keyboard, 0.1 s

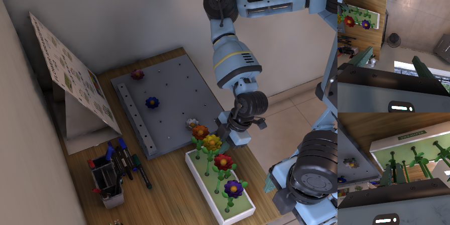R 150 1061 612, -35 92 -16, 41 0 -91, 13. L 220 711 269, 0 100 0, 42 0 -91, 110. Base. Camera 1178, -1 81 58, 100 1 0

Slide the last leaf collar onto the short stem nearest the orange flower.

R> z15
